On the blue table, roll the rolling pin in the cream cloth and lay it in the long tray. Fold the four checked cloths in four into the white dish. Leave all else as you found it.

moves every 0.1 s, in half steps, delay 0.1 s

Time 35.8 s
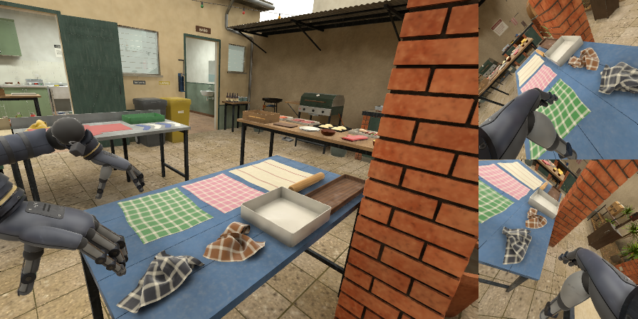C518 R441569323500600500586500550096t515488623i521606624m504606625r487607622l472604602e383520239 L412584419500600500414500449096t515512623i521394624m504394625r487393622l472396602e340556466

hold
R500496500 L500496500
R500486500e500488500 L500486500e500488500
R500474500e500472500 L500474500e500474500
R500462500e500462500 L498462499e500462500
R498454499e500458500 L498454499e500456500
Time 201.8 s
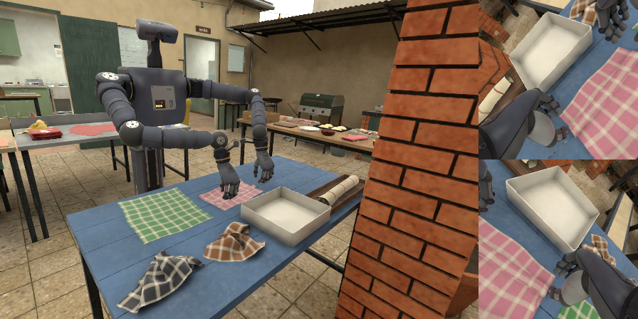C518 R490608477477596518575529440025t515526624i521567625m504567625r487567622l472569610e406549460 L529608521484596525449471581026t515473624i521433625m504433625r487433621l473431609e522520600

R471462496492500488500 L498466510488506493500e500486541
R465460500489500489500 L496466514486506492500e498490545
R460460503489500489500 L496466516486506492500e497488542
R459466504493500491500 L496470514490506493500
R465474505496500494500 L495478513493504495500
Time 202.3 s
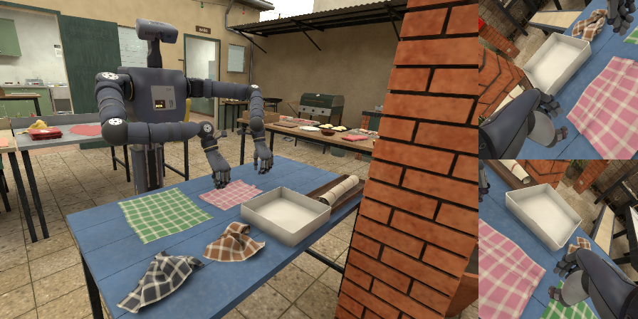C518 R482598477487599511577517439025t515526624i521567625m504567625r487567622l472569610e395546452 L528600524491598515452483586026t515473624i521433625m504433625r487433621l473431609e522517612

R474484504497500497500 L497486507495502496500
R484490502497500497500 L500492504496502498500
L499496502
hold
R500500500
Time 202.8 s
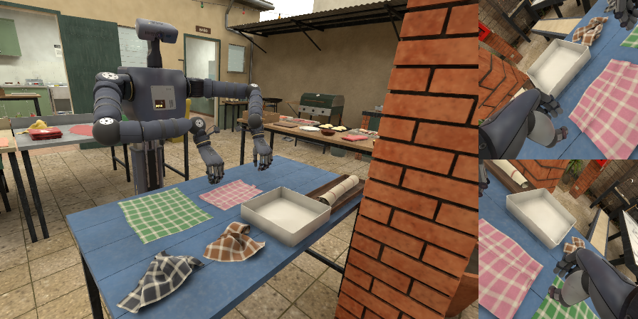C518 R478596478490599509577513438025t515526624i521567625m504567625r487567622l472569610e392545451 L528598525493599512453486587026t515473624i521433625m504433625r487433621l473431609e521516615

hold
Lt500501500i500499500l500501500
R498502504t500505499i500498500m500499500 L497502503500498500500t500496500i500501500m500501500
R496506509t499500500i500501500m500501500 L491504507498498499500t500499500
R491512516499498497500t500504500i500498500m500499500 L482508512496496498500t500495499i500502500m500501500
R486516522495498496500t500499501i500501500 L475512518495494496500t500501500i500500501
R482522532496498494500m500499500 L466520523495494496500
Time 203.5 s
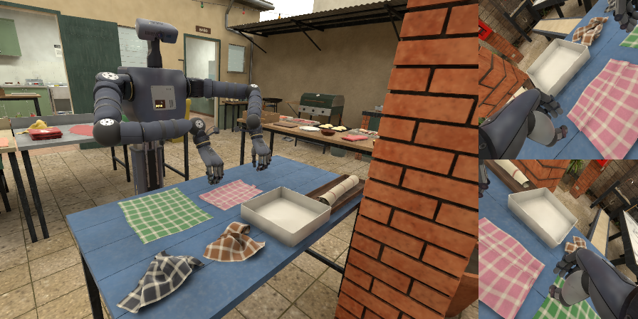C518 R477598480491599508578512439022t515529624i521566625m504566625r487567622l472569610e391547451 L525599527494599510450488586022t515470624i521434625m504434625r487433621l473431609e521518618

R480528537496498494500t500498500i500501500 L460526527493492495500
R479532539494498493500 L459528526493492495500
R479534539494498493500e493522510 L461528525493492495500
R481536535494498493500e494520508 L461530525491492496500
R481536533496498494500 L461534525493490497500
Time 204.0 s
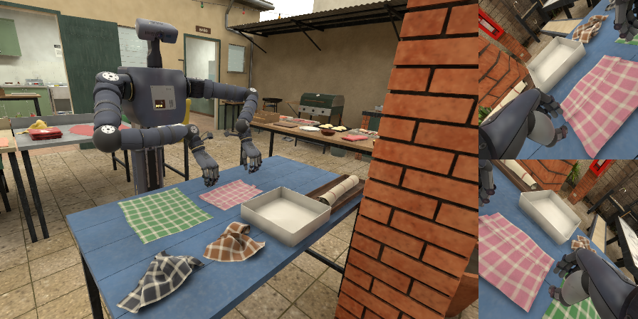C518 R471607491497600502580503440024t515527624i521567625m504566625r487567622l472569610e389554454 L514608534498600502443497582024t515472624i521433626m504434625r487433621l473431609e518525625

R481536533498498495500 L464534524495492496500
R480538533499498497500 L464536524497494497500
R480540531 L465538522500494500500e496522500
R485538526500498500500 L468540519500494500500e497522492
R490536518 L480538511500496500500
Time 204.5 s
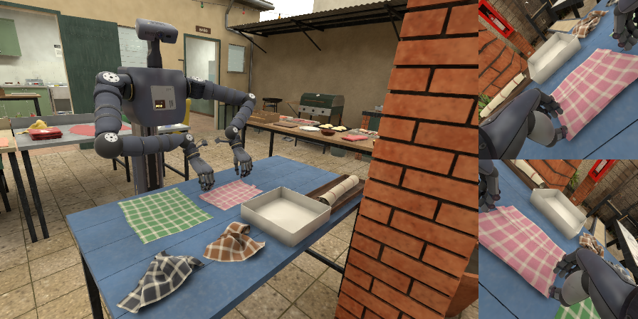C518 R467617499500600500581501441024t515527624i521567625m504566625r487567622l472569610e387561458 L505617540500600500438500578024t515472624i521433626m504434625r487433621l473431609e517532626

R495532507500498500500 L491532505500496500500
R499522502 L497522501
R500514500 L500512500
L500506500
hold
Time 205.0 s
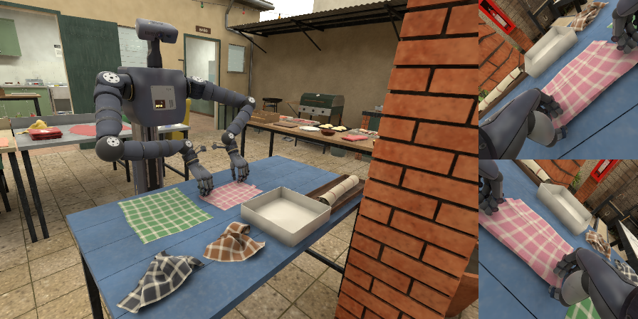C518 R466623500500600500582501442024t515527624i521567625m504566625r487567622l472569610e386563460 L503623541500600500436500577024t515472624i521433626m504434625r487433621l473431609e516535624

hold
hold
R498504499 L500500500
R498510499497500497500 L500504500498502499500
R498514499 L499508502496502498500
R500514500498502495500 L499506502496500498500
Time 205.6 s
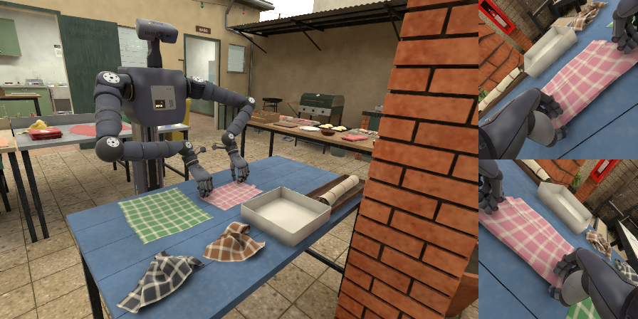C518 R466625500501600499582499442024t515527624i521567625m504566625r487567622l472569610e386564460 L503624541501600499437501577024t515472624i521433626m504434625r487433621l473431609e516536625

R500512500
R497510501498500499500 L500502500
Rm500501500
R500508500 L503504499
R500506500m500501501
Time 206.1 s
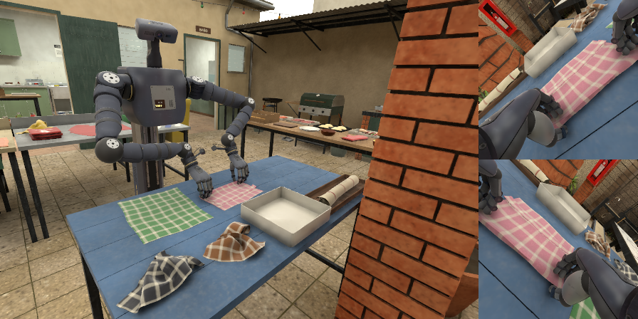C518 R466626500503600498581496442023t514528624i521567625m504566625r487567622l472569610e385565461 L503625541501600498437503577024t515472624i521433626m504434625r487433621l473431609e516536625

hold
R498504499 Li500500499
Rt501500501 L500502500
hold
Rt501499501
Rm500502500
Rt501506500i500495500m500495500r500494500l500494500 Lt500496500i500503500m500504500r500504500l500505500
Rt500506500
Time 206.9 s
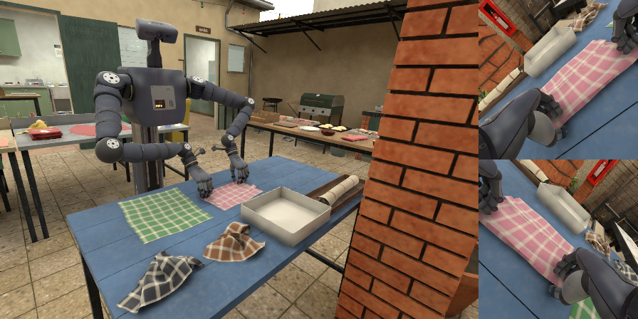C518 R466625500503600498581496442022t515528625i521566625m504566625r487565622l472568610e385565461 L503625541501600498437503577022t515471624i521434625m504435625r487434621l473433610e516536625

Rt500507499i500495500m500495500r500494500l500494500 Li500503500m500504500r500504500l500506500
Rt500507499i500495500m500494500r500494500l501494500 Lt500497500i500503500m500504500r500504500l500506500
Rt500507499i500495500r500494500l501494500 Lt500497500i500503500m500504500r500504500l500506500
R500506500i500494500m500495500r500494499l500494500 Lt500497500i500503500m500504500r500505500l500506500
R497508501t500502500i500493500m500499500r500494499l500494500 Lt500497500i500503500m500504500r500505500l500506500
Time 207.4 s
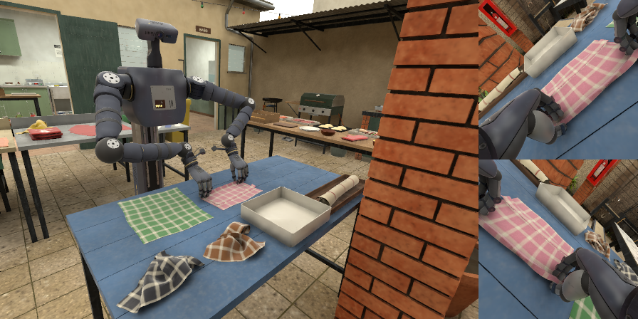C518 R466625500503600497581496442010t515534625i521560626m504559626r487555622l473557610e386565461 L503625541501600498437503577011t515466624i521440625m504441625r487441621l473443610e516536625

Rt500501499i500492499m500500499r500494500l500494500 L500502500t500496500i500503500m500504500r500505500l500506500
Rt500503499m500498499r500497500l500495499 Li500504500m500504500r500505500l500506500
R498506499t501519494i499489496m500493498l500498499 L502504501t500496500m500505500r500505500l500505499
Rt503533486i498481492m500490496 Lt500495500i500504500m500505500r500505500
Rt505539479i498478489m501489495 Lt499494500i500504500m500503500r500505500l500501500
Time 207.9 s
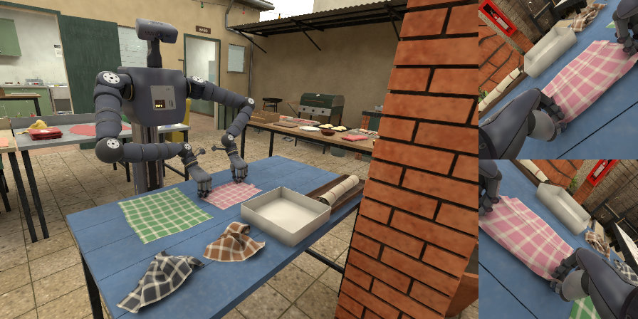C518 R466625500503600498581496442000t516540623i520554626m504556625r487550621l472551609e385565461 L503625541501600497437503577004t516464625i521445625m504446626r487449622l473451609e516536625

Rm501490495r500499500 Lt499493499i500504500m500500499r500504500
Lt499497499i500505500
Rt504535480m500489495l500499500 L502504501501500498500
Ri498476488r500499500 Li500507498
Rm501489495 L502504501500500500500t501482494i499508496m500503499
